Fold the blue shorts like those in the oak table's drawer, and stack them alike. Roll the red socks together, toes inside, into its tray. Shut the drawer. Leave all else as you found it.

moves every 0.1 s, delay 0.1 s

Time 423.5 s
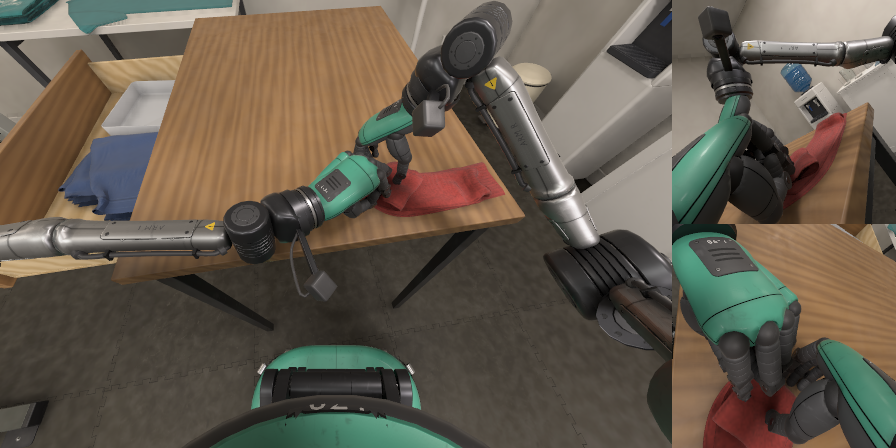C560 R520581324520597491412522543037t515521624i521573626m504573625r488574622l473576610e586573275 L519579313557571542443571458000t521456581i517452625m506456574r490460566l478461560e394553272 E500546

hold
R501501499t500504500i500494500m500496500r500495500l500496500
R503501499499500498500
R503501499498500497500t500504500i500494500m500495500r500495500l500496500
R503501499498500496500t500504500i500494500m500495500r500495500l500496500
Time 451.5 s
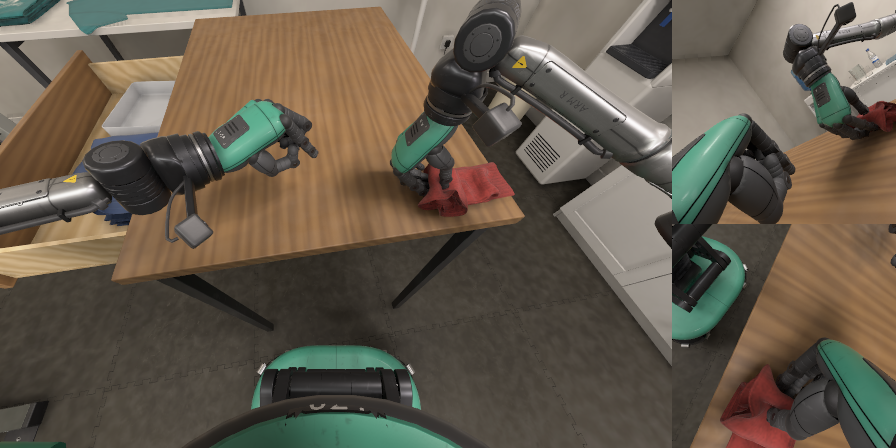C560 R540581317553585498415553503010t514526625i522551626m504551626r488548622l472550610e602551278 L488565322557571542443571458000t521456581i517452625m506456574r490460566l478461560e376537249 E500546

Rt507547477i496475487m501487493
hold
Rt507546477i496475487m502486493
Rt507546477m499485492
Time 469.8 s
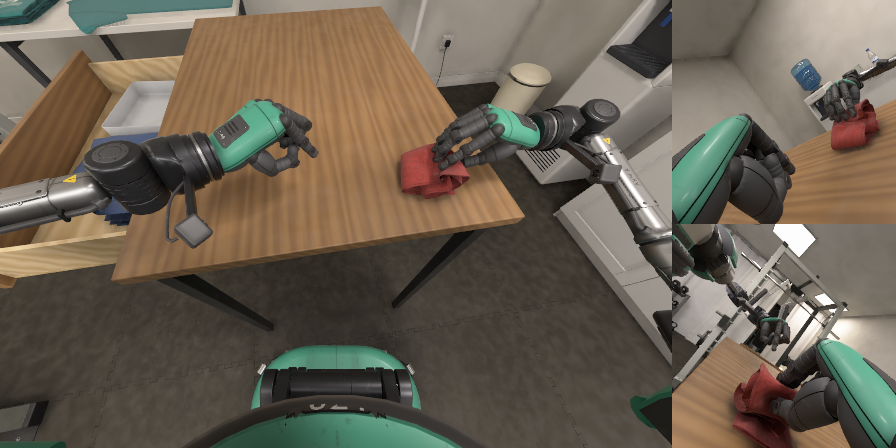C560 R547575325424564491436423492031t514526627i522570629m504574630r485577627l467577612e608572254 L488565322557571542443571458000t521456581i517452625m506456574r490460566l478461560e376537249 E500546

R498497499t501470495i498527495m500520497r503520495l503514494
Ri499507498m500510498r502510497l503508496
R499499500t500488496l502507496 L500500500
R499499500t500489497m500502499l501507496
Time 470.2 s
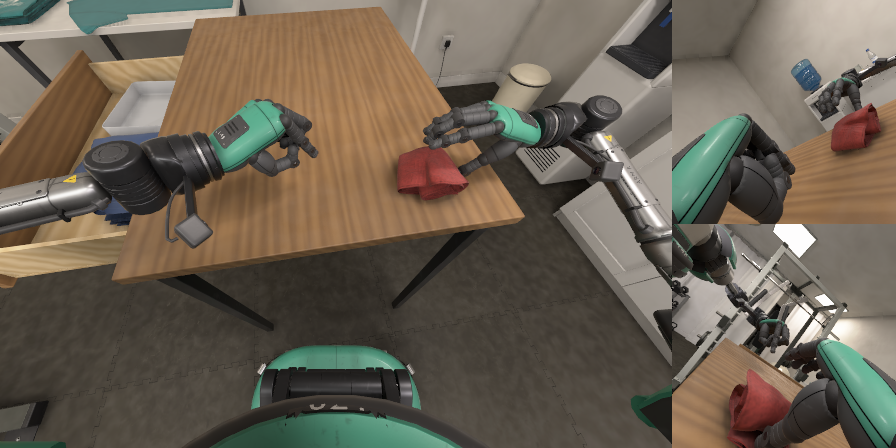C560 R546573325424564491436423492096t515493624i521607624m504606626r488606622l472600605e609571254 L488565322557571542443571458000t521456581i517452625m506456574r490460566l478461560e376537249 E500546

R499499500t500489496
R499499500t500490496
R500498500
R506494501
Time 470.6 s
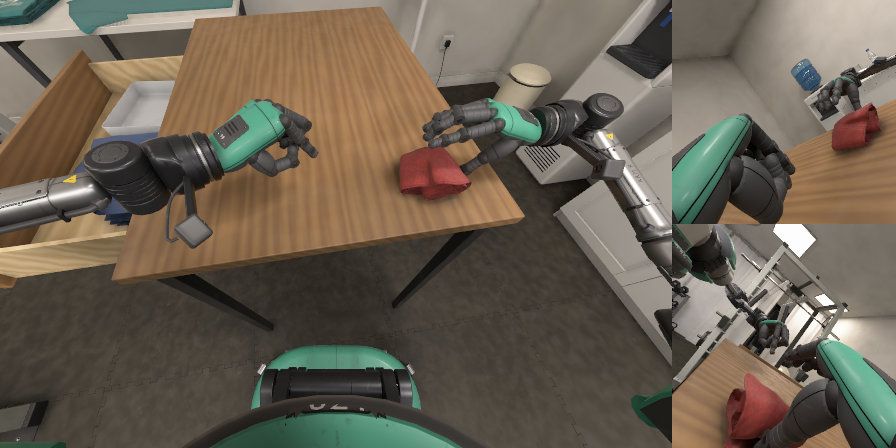C560 R546572325424564491436423492096t515485622i521606624m504606626r488607622l473602603e609571254 L488565322557571542443571458000t521456581i517452625m506456574r490460566l478461560e376537249 E500546

R513489502l499502499
R517485502t500499500
R516485501t500505502
R510488501500500498500t500506503
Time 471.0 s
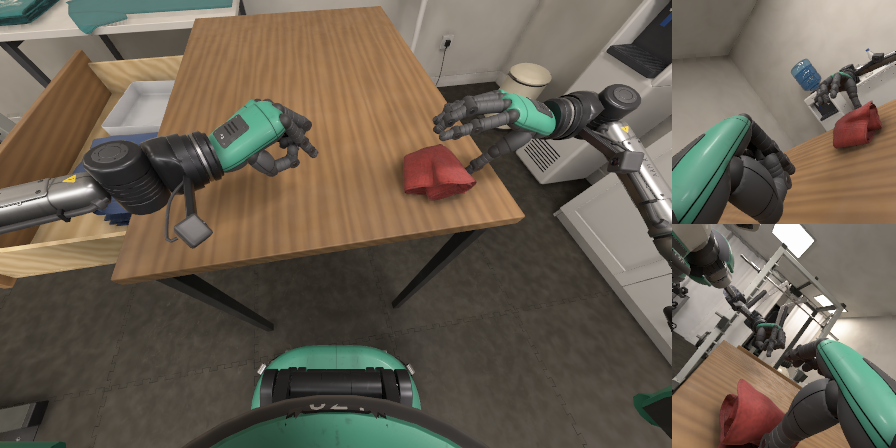C560 R551568325424564491436423492096t515482621i521606624m504606626r488607622l472604603e610568254 L488565322557571542443571458000t521456581i517452625m506456574r490460566l478461560e376537249 E500546

R503490500501500495500
R499489500501500492500
R498487500501501489500
R498487500501501487500
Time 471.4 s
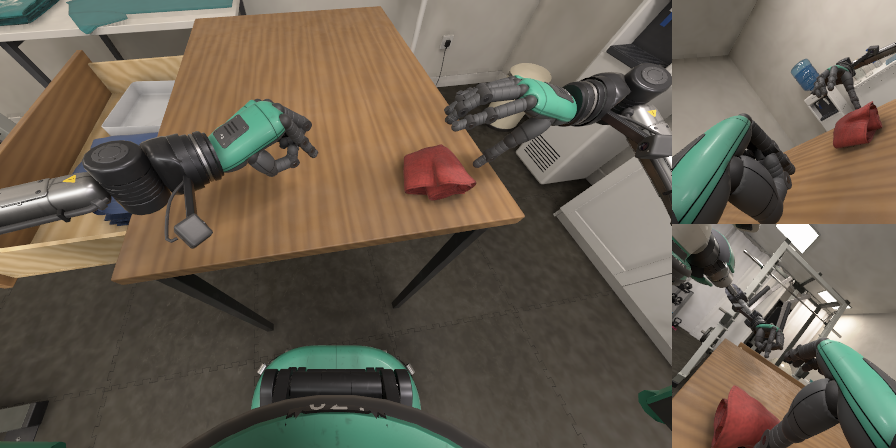C560 R552564326429570492430429491096t515488623i521606624m504606626r488607622l472604602e612564256 L488565322557571542443571458000t521456581i517452625m506456574r490460566l478461560e376537249 E500546

R498489500502501486500
R497493500502501486500
R494496500501501486500
R491498499501501486500
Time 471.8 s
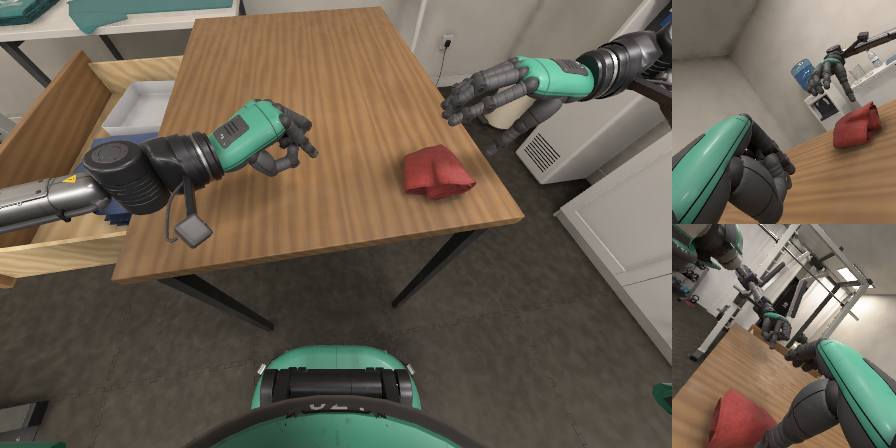C560 R552561326444583494418444491096t515488623i521606624m504606626r488607622l472604602e614559258 L488565322557571542443571458000t521456581i517452625m506456574r490460566l478461560e376537249 E500546

R489499499502500485500
R487500498502500485500
R486499497501500486500
R486500497501500486500
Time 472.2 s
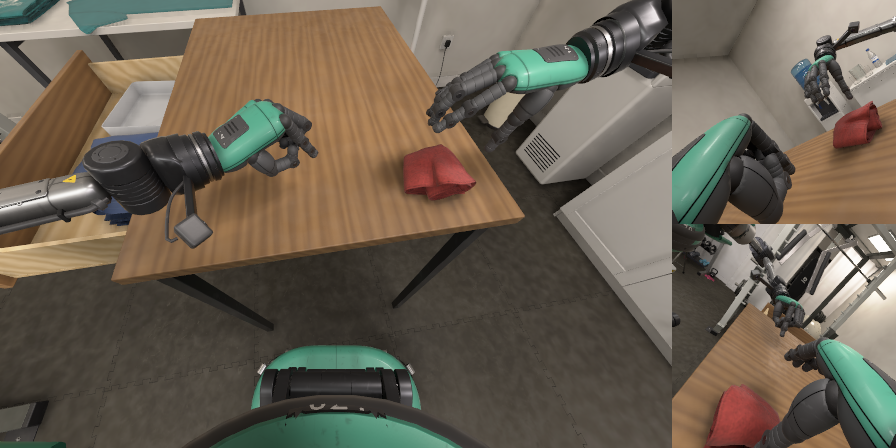C560 R547561325465594496407465490096t515488623i521606624m504606626r488607622l472604602e614555261 L488565322557571542443571458000t521456581i517452625m506456574r490460566l478461560e376537249 E500546

R486500498501500486500
R487501498502500486500
R489502498502500486500
R490504498501500486500
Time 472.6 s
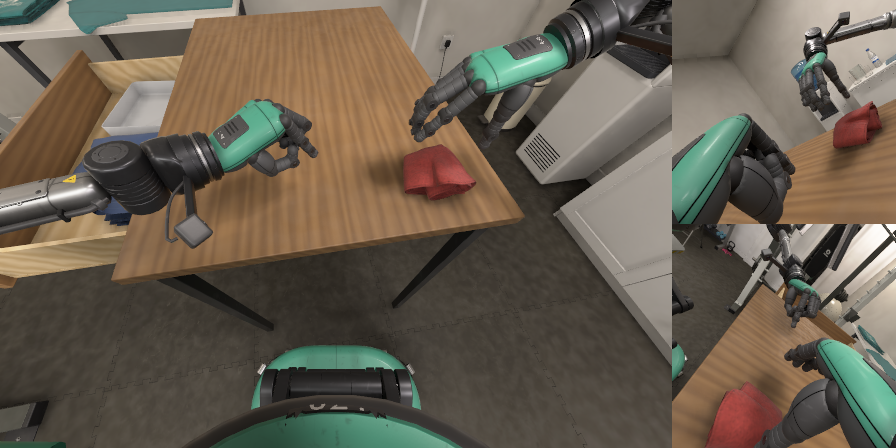C560 R543562325485599499402485489096t515488623i521606624m504606626r488607622l472604602e612552266 L488565322557571542443571458000t521456581i517452625m506456574r490460566l478461560e376537249 E500546

R491505499501500488500
R493504499501500491500
R495503499501500493500
hold
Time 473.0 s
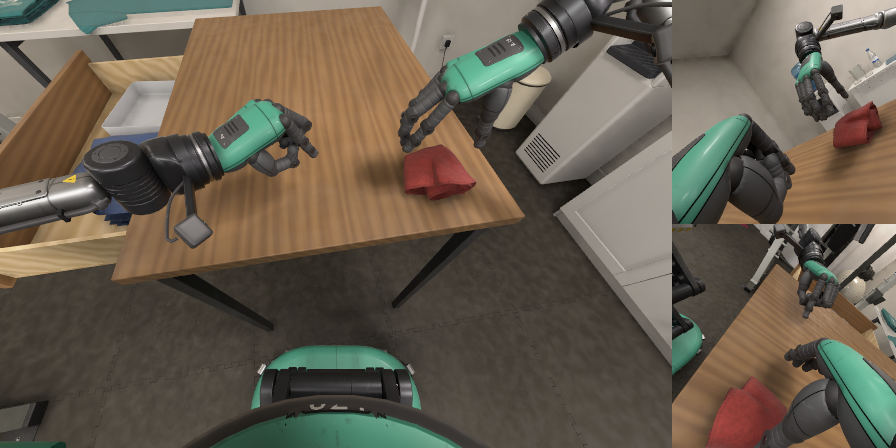C560 R541563324498600500401498490096t515488623i521606624m504606626r488607622l472604602e610551270 L488565322557571542443571458000t521456581i517452625m506456574r490460566l478461560e376537249 E500546

hold
hold
hold
R500500500t500504501i500497501m500497500r500497500l500498501
R500501500500500499500t500510501i500492501m500492499r500492500l500494503
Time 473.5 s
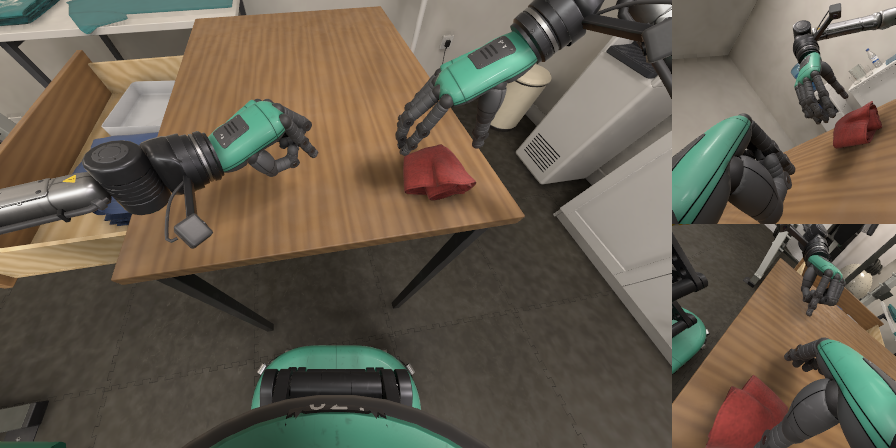C560 R540564324500600500401500489096t515488623i521605624m504605626r488606622l472604603e610551270 L488565322557571542443571458000t521456581i517452625m506456574r490460566l478461560e376537249 E500546

R500502500500500498500t500514501i500489501m500489500r500489500l500492504
R501503500500501498500t500512501i500487500m500488500r500489500
R501503500500501498500i500488500m500487500r500489500l500495502
R501504500500501497500i500488500m500488500r500489500l500493503
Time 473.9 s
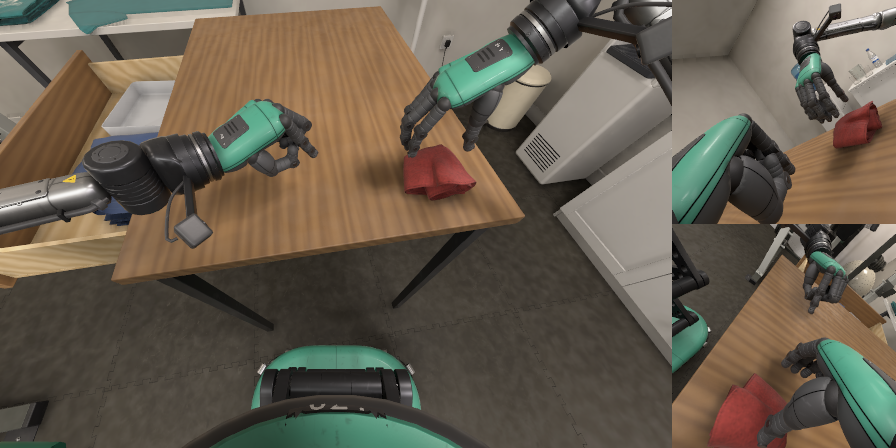C560 R541565324503600500401503490071t515504626i521589625m504591625r488592622l472595607e609551270 L488565322557571542443571458000t521456581i517452625m506456574r490460566l478461560e376537249 E500546

R500503499t500502498i500488500m500488500r500489500l500488502
R500503499500500497500t500507499i500488500m500488500r500489500l500484502
R501504500501501497500t500509500i500489500m500488500r500488500l500487500
R501504500501501497500t500511500i500495500m500495500r500495500l500496500
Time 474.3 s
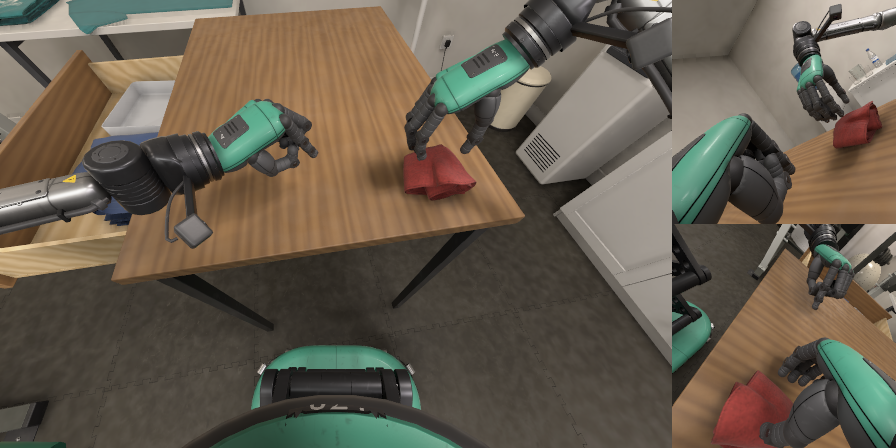C560 R541567324507600501401507491047t515511625i521573625m504573625r488576622l472577609e609551271 L488565322557571542443571458000t521456581i517452625m506456574r490460566l478461560e376537249 E500546

R501504500500501498500t500511500i500497500m500496500r500495500l500496500
R500503500500500498500t500501500m500499500r500497500
R500503500500500498500t500508499i500493499m500495499
R501503500500501497500t500502500i500499500m500499500
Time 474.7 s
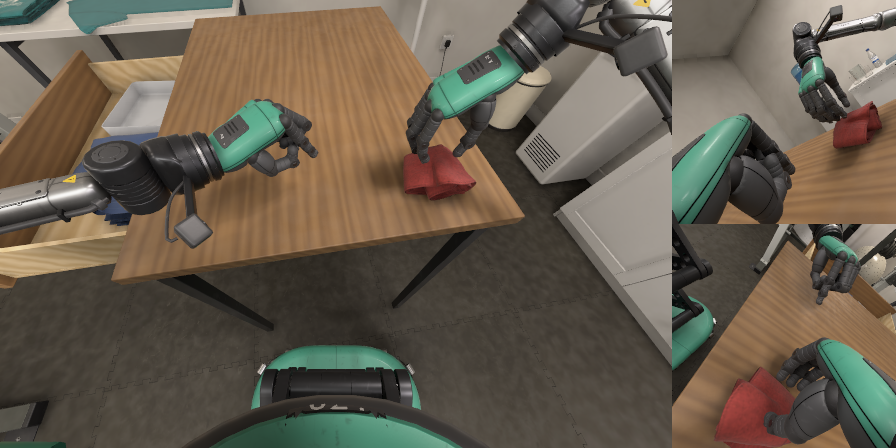C560 R541568324510600501401510492038t515518625i521570625m504571625r488573622l472575609e609551271 L488565322557571542443571458000t521456581i517452625m506456574r490460566l478461560e376537249 E500546

R501504499500501497500t500508499i500497500m500498500l500499500
R501504499t500501500i500503500m500502500
R500503499501500498500i500502500
R500502500
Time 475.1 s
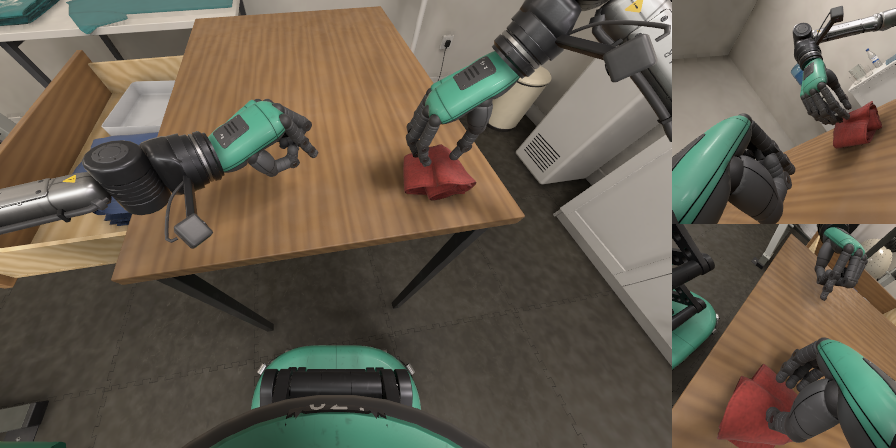C560 R542570324514599501401514493033t515522624i521571625m504571625r488572622l472574609e609551271 L488565322557571542443571458000t521456581i517452625m506456574r490460566l478461560e376537249 E500546

R500504500500500498500
R500508500500500498500
R500512500500500498500
R500513500500500498500
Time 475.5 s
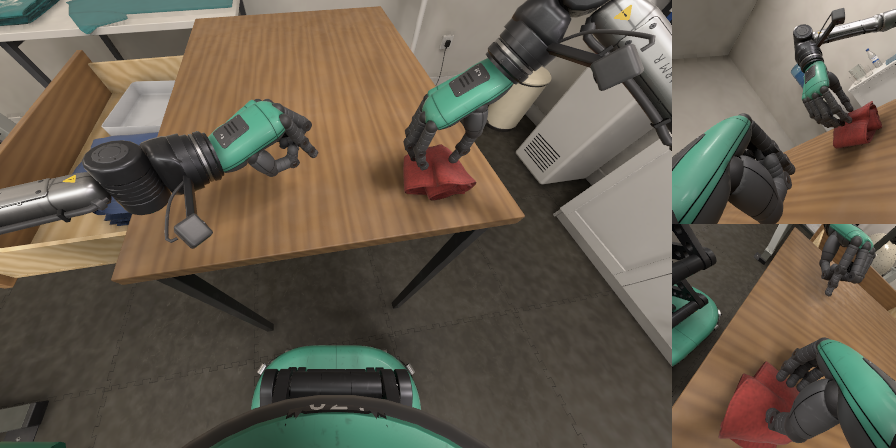C560 R542572324516599502402516493034t515522624i521571625m504572625r488572622l472574609e609551271 L488565322557571542443571458000t521456581i517452625m506456574r490460566l478461560e376537249 E500546

R500514500500500497500
R499514499
R499512499500500498500
R500510500
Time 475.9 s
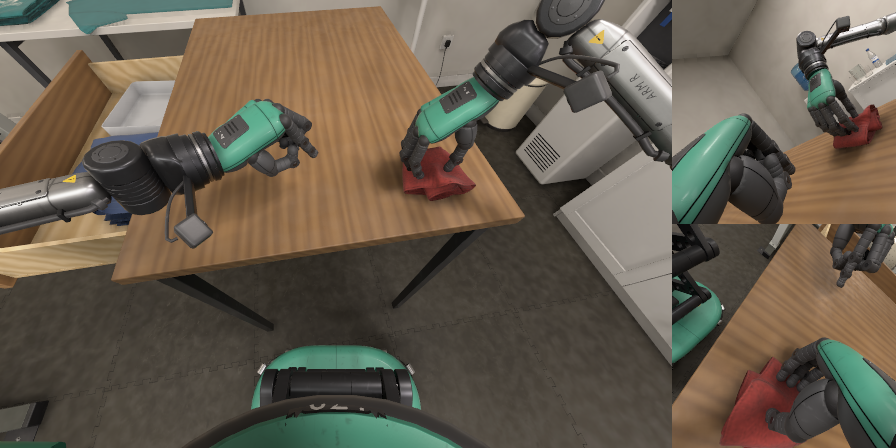C560 R542578324519598501402519493034t515522624i521571625m504572625r488572622l472574609e609553270 L488565322557571542443571458000t521456581i517452625m506456574r490460566l478461560e376537249 E500546

R500506500
Rt500501500
Rm500500501
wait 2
Ri500501500
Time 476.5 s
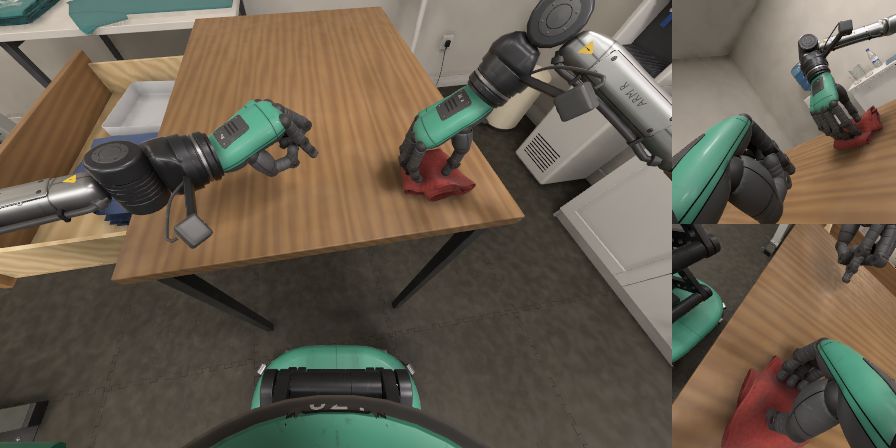C560 R542579324519598501402519493034t515522624i521571625m504571625r488572622l472574609e609553270 L488565322557571542443571458000t521456581i517452625m506456574r490460566l478461560e376537249 E500546

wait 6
Rm501501500
hold
Rt500502501
Rm500501500
hold
hold
Rt501501499m499501500
hold
hold
hold
R501502500500500498500t500502500i500499500m500499500r500498500l500498500
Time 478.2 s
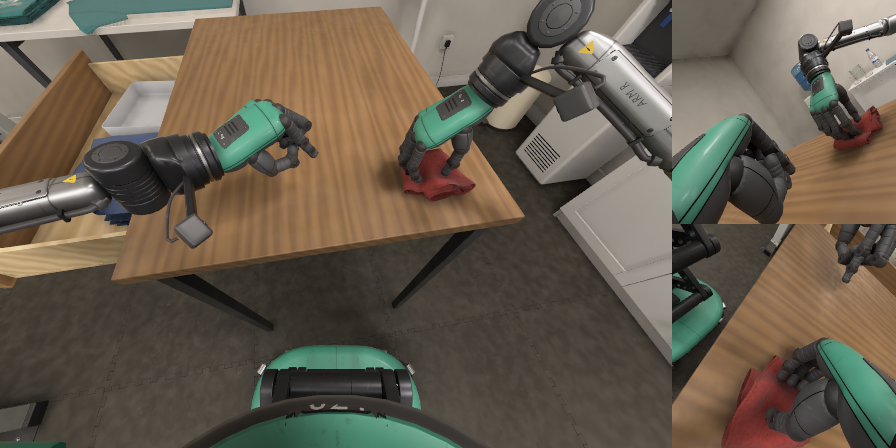C560 R542579324519598501402520493034t515523624i521572625m504572625r488572622l472574609e609553270 L488565322557571542443571458000t521456581i517452625m506456574r490460566l478461560e376537249 E500546

R502503500501500496500t500505500i500496500m500496500r500494500l500495500
R502503500501500495500
R502502500500500495500t500505500i500496500m500496500r500494500l500495500
R503502500500500494500t500505500i500495500m500496500r500494500l500495500
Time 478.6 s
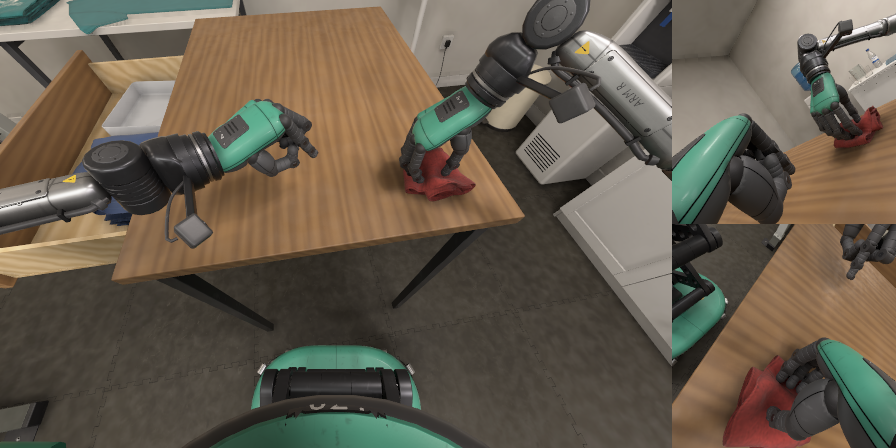C560 R543580324524597503403525493028t515525625i521569625m504569625r488567622l472570609e608552271 L488565322557571542443571458000t521456581i517452625m506456574r490460566l478461560e376537249 E500546

R503502500500500494500t500505500m500496500r500494500l500495500
R503502500500500492500t500506500i500495500m500496500r500494500l500494500
R503502500500500491500t500506500i500495500m500495501r500494499l500494500
R503502500500500489500t500507499i500494500m500495500r500494499l500494500
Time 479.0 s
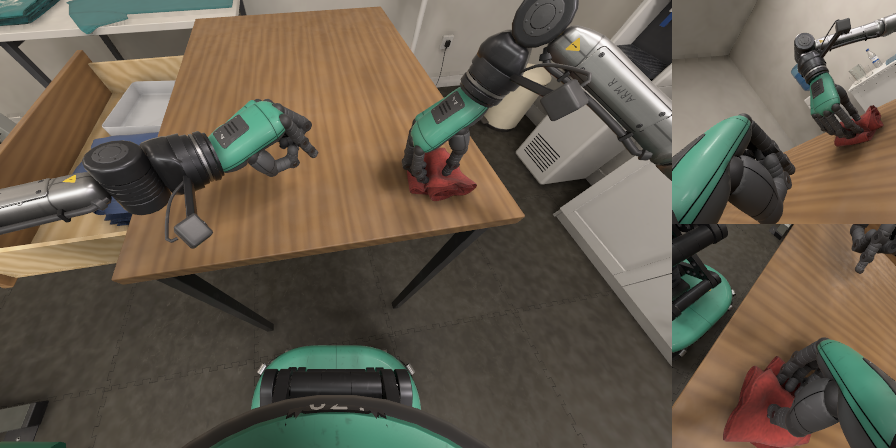C560 R544580325534594503406534493022t515528625i521565626m504565625r488560622l472563609e607551274 L488565322557571542443571458000t521456581i517452625m506456574r490460566l478461560e376537249 E500546

R503502500501500487500t500503499i500494500m500495500r500494500l500494500
R502503500501501488500i500493500m500494500r500495500l500494500
R502502500500500491500i500493499m500495500r500495500l500494500
Ri500492499m500495500r500494500l500494500
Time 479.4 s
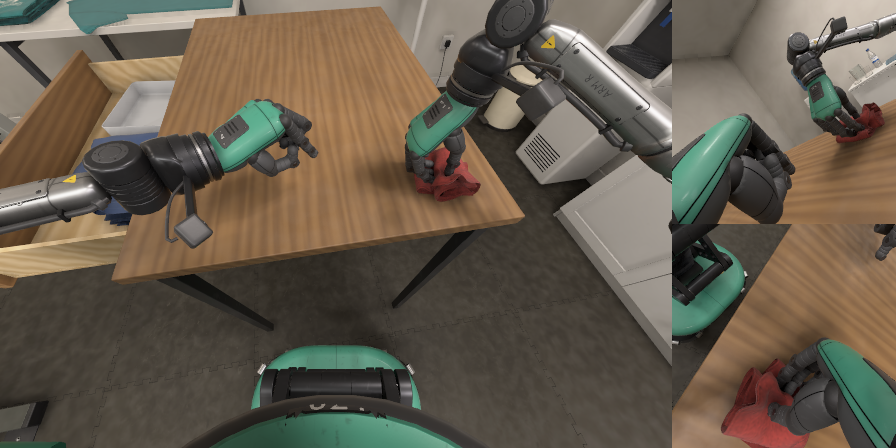C560 R545580325548588504412548494014t515528625i521558626m504558626r488553622l472555610e604550277 L488565322557571542443571458000t521456581i517452625m506456574r490460566l478461560e376537249 E500546

R501501500500500498500i500493499m500494499r500495500l500495500
Ri500493500m500494500r500496500
Ri500493499m500495500
R501500500m500495500
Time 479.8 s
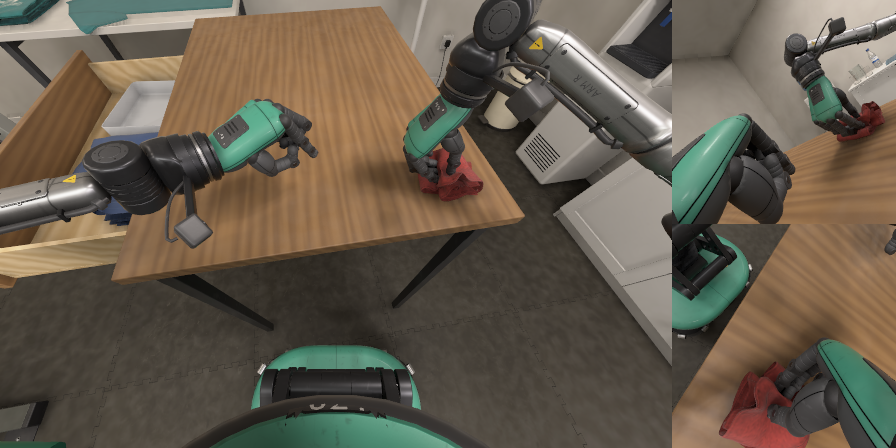C560 R545580325550586504414550494009t515527625i521552626m503551626r487548622l472549610e603550277 L488565322557571542443571458000t521456581i517452625m506456574r490460566l478461560e376537249 E500546

Rt501513497i499493497m501497498
Rt503530490i498486494m501494496
Rt505544480i497479489m501490494
Rt506545477i497476488m501488494
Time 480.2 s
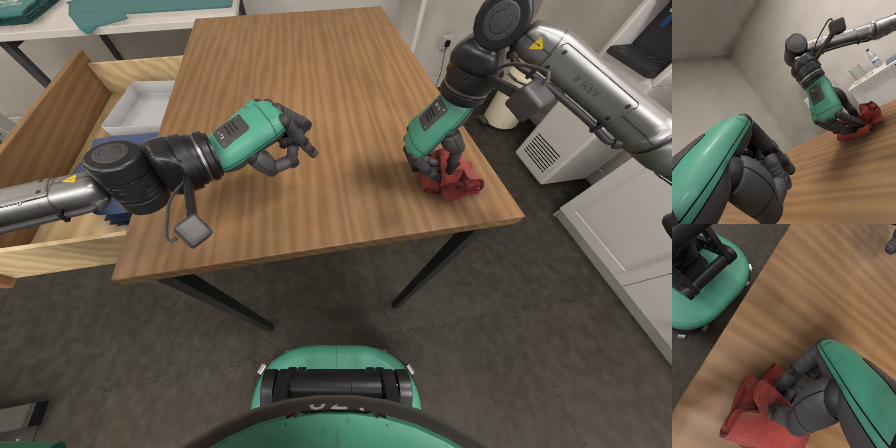C560 R545580325550586504414550494004t515531624i522550626m503550625r487547622l472549610e603550277 L488565322557571542443571458000t521456581i517452625m506456574r490460566l478461560e376537249 E500546

hold
Rt506543477i496474486m503487493
Rt506544477i497473486m502485492
hold
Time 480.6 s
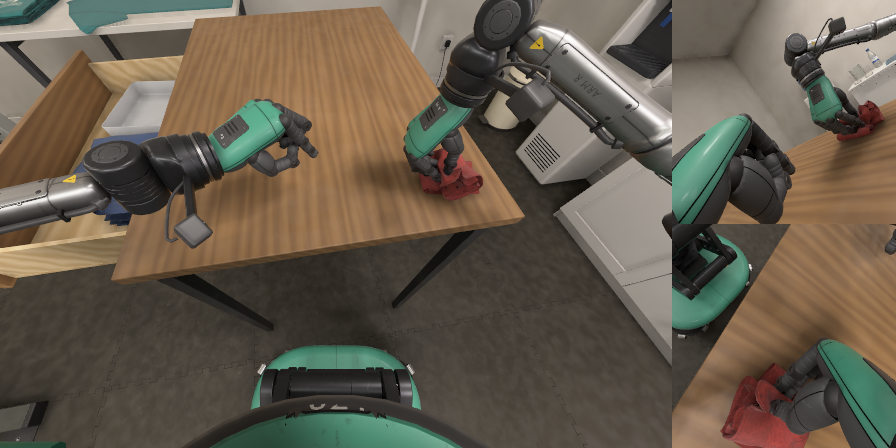C560 R545580325550586504414550494003t515533624i522550626m503551626r487548622l472549610e603550277 L488565322557571542443571458000t521456581i517452625m506456574r490460566l478461560e376537249 E500546

Ri496474486
Rt507545476
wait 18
R499497500500500504500
R498493500500500508500
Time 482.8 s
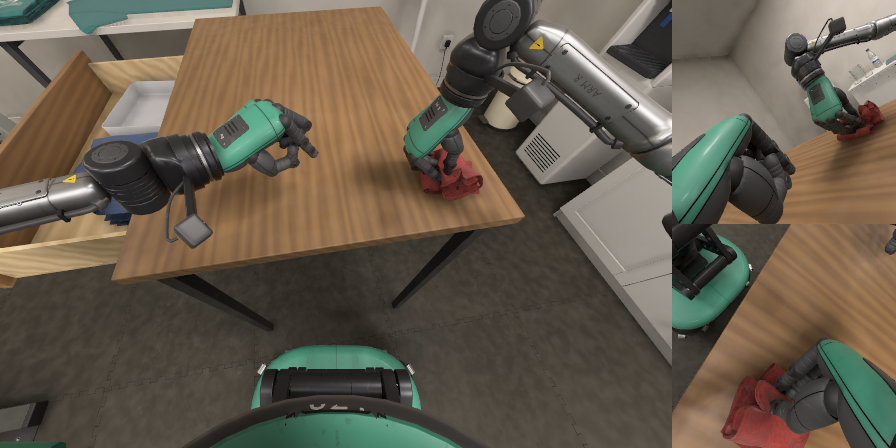C560 R545579325547588504412548494003t515533624i522551626m502551626r487548622l472549610e604550277 L488565322557571542443571458000t521456581i517452625m506456574r490460566l478461560e376537249 E500546

R498490500499500513500
R498488501499500516500
R498487501499500517500m504485492
R499488500499500517500
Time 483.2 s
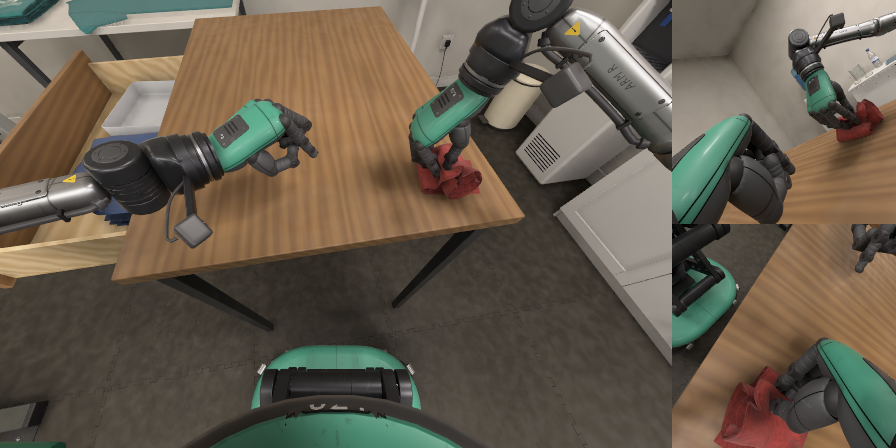C560 R543575325530595503405531493002t515534624i522551626m502551627r487548622l472549610e607551273 L488565322557571542443571458000t521456581i517452625m506456574r490460566l478461560e376537249 E500546

R500490500499500517500
R501490500499500517500m504484491
R501491500499500517500
R501492500499500516500
